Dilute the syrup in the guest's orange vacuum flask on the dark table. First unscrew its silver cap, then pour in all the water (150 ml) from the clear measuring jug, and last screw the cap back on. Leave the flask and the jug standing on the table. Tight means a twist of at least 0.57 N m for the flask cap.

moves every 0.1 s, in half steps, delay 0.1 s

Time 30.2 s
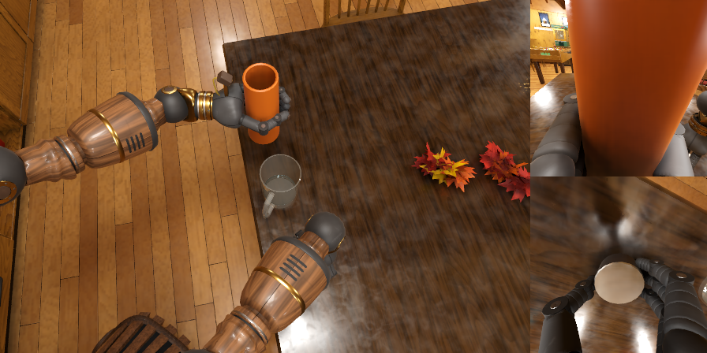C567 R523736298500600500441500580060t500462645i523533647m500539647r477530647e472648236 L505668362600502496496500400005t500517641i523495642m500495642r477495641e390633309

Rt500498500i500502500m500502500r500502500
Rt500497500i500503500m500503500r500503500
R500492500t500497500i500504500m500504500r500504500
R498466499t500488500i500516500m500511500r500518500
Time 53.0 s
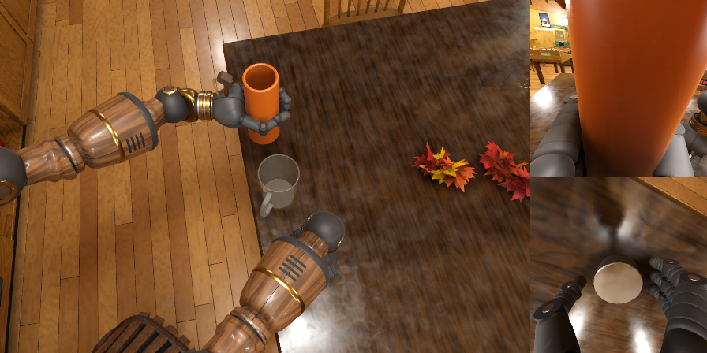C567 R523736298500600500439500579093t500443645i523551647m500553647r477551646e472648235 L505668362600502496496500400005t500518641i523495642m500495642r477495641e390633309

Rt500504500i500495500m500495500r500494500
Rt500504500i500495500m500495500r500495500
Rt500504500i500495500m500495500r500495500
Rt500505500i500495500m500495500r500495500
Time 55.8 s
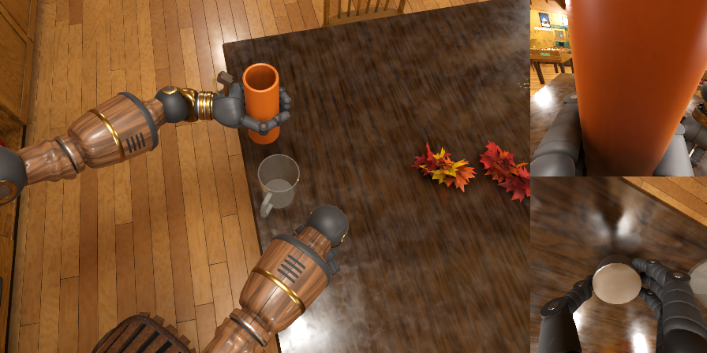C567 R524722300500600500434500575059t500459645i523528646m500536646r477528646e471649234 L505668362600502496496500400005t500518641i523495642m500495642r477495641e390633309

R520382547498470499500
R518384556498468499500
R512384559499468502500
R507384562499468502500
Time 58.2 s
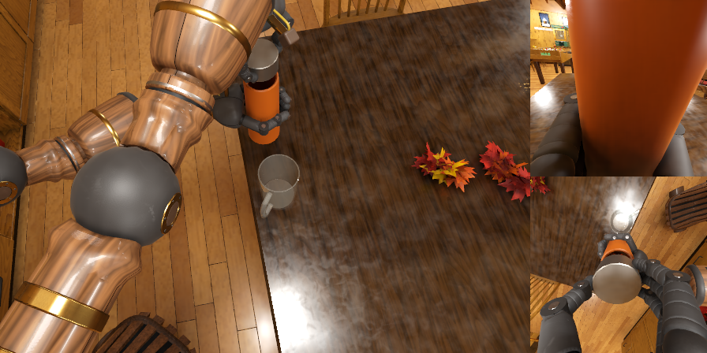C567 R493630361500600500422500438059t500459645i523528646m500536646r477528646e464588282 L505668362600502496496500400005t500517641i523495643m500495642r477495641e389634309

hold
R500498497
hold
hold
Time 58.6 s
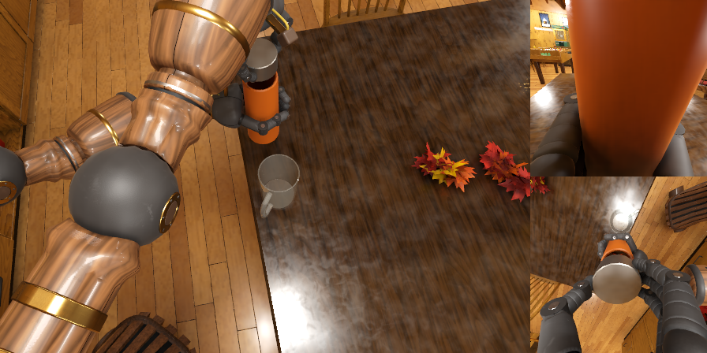C567 R493630361500600500421500438059t500459645i523528646m500536646r477528646e464588282 L505668362600502496496500400005t500517641i523495643m500495642r477495641e389634309

R500506494
R499514492 Li500507497
R501518493
R500516497
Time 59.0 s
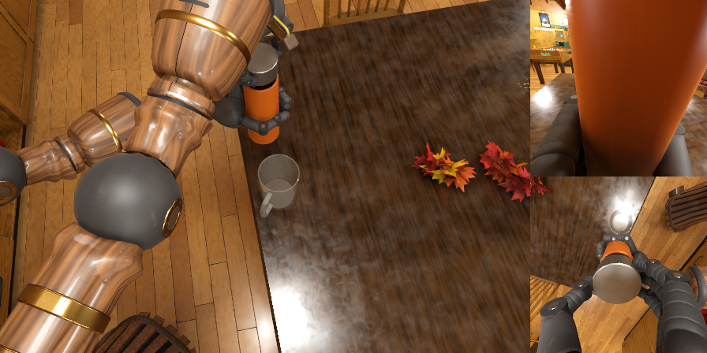C567 R493633361500600500421500438059t500459645i523528646m500536646r477528646e464591282 L505668362600502496496500400005t500517641i523496642m500495642r477495641e390634309

R498512499
R498508499 Li500505499
R498504499
R498504499500502500500
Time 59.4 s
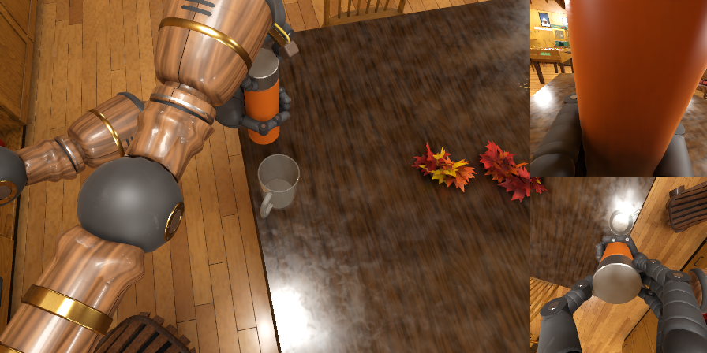C567 R493635361500600500421500438059t500459645i523528646m500536646r477528646e464592281 L505668362600502496496500400005t500517641i523495642m500495642r477495641e390633309

R498504499500516500500
R498504499501534498500
R498502499501556498500
R498502499500574500500
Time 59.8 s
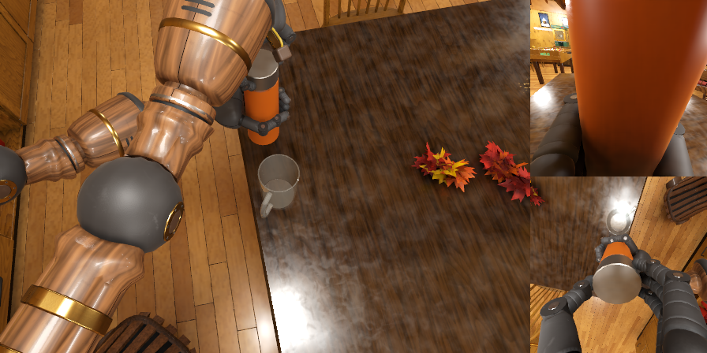C567 R493636361500600500409500459059t500459645i523528646m500536646r477528646e463592281 L505669361600502496496500400005t500517641i523495643m500495642r477495641e390633309

R500502500500588500500
R498504499500596500500
R497502497501600498500
R498502499500602497500
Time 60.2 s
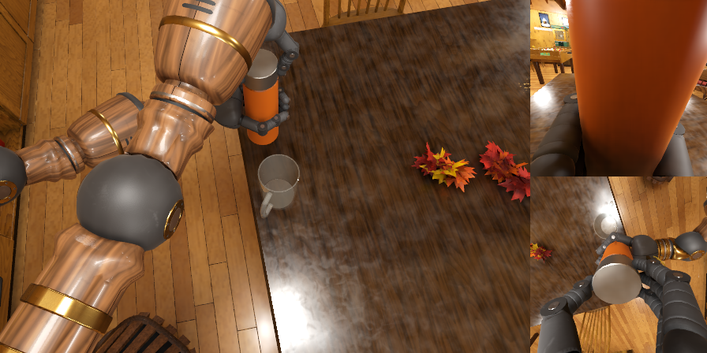C567 R493635361500600500404500528059t500459645i523528646m500536646r477528646e463592281 L504668361600502496496500400005t500517641i523495643m500495642r477495641e389633309

R502504501500602500500 L502496501
R504506501500600500500 L503498503
R503506500500600500500 Lt500486496i500507497
R501504498500602500500
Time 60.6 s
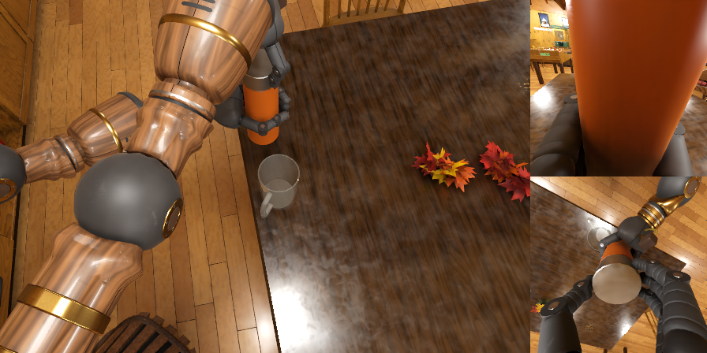C567 R494636362500600500449500586059t500459645i523528646m500536646r477528646e464590282 L505668362600502496496500400005t500518641i523495642m500495642r477495641e390633309

R500504497500602500500
R498502496500600500500
R498504496500600500500 Li500505499m500508497
R500506497499602502500
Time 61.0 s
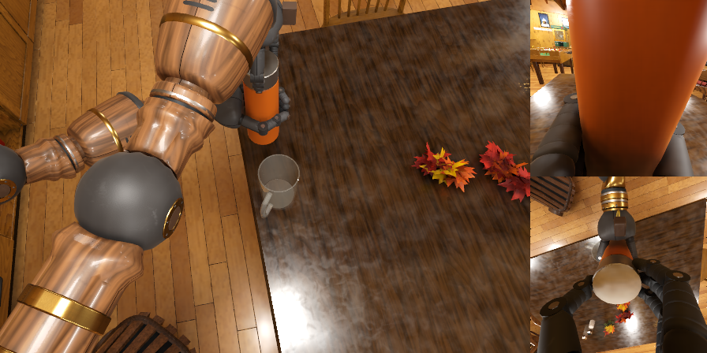C567 R494636362500600501523499597059t500459645i523528646m500536646r477528646e464590282 L505668361600502496496500400005t500518641i523496642m500495642r477495641e390633309

R501506498499602502500
R501504496498602499500
R500504494498600499500
R498504496500600500500
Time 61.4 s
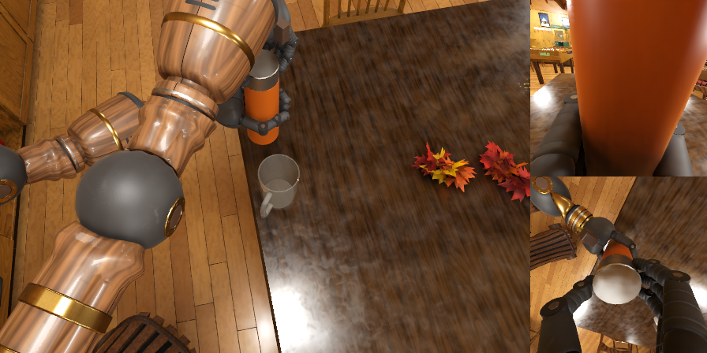C567 R495636361500600500584500555059t500459645i523527646m500536646r477528646e464590282 L505668362600502496496500400005t500518641i523495642m500495642r477495641e390633309

R498504496500602500500
R498504496500602500500
R498504496500598500500
R497504495500584500500
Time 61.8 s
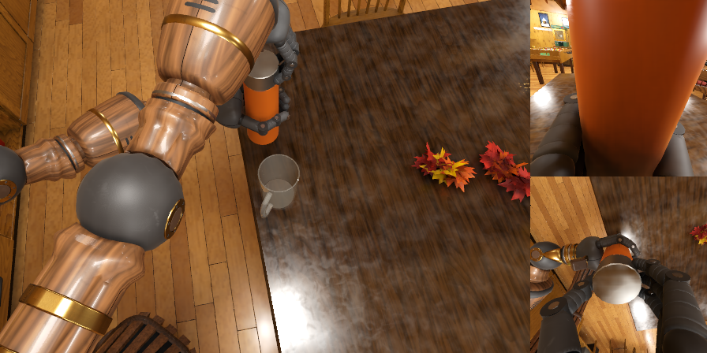C567 R495636361500600500598500482059t500459645i523527646m500536646r477528646e464591281 L505668362600502496496500400005t500518641i523495642m500495642r477495641e390633309

R497504495500570500500
R498504496500556500500
R497504497500544500500 Li500507498m500507498
R497504497500538500500
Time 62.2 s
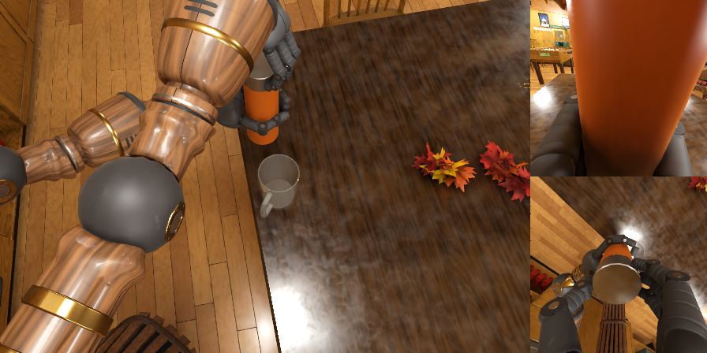C567 R494636361500600500582500443059t500459645i523527646m500536646r477528646e464592281 L505668361600502495495500400005t500518641i523495642m500495642r477496641e390633309

R497504497500536500500
R497504497500534500500
R497504497500532500500
R497504497500526500500
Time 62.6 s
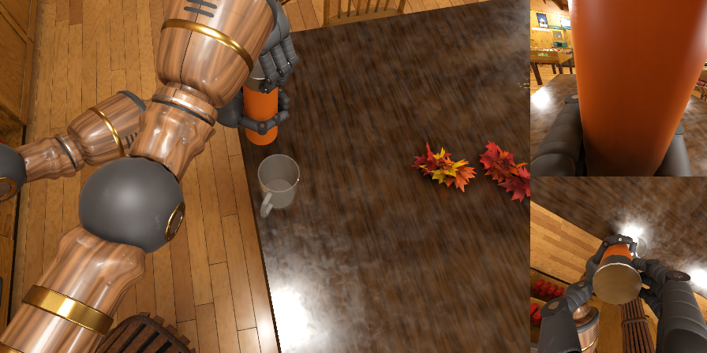C567 R494636361500600500567500426059t500459645i523527646m500536646r477528646e464592281 L504668361600501494494500400002t500516641i523497642m500497642r477497640e390633310

R498504496500518500500
R498502496500516500500
R498502499500516500500 L503498503
R497504500500516500500
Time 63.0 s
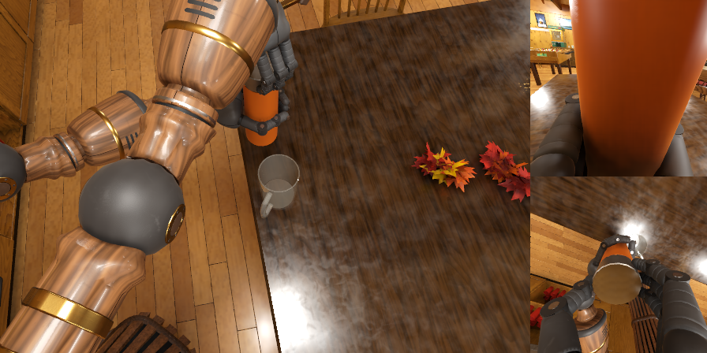C567 R494636360500600500560500420059t500459645i523527646m500536646r477528646e464592281 L504668361600501494494500400002t500517641i523497642m500497642r477498640e390632310

R497504500500516500500 L503500503
R498502499500516500500
R497502497500518500500
R498502496500518500500 Lt500485495i500505498m500504499r500504499
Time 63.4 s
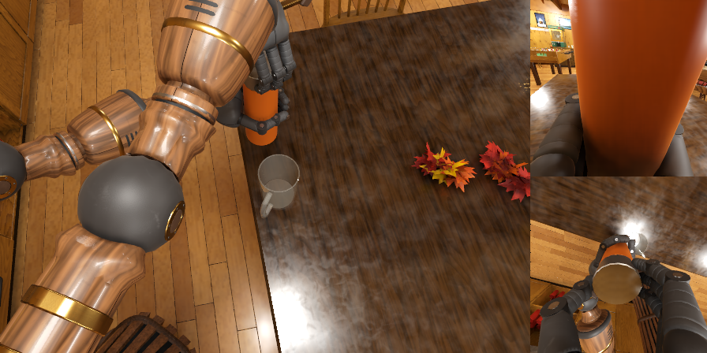C567 R494636361500600499553500415059t500459645i523527646m500536646r477528646e464592281 L504668361600501493493500400002t500517641i523497642m500497642r477498640e390632310

R498502496500518500500
R500502497501518498500
R500502497501518498500
R498502499502518501500
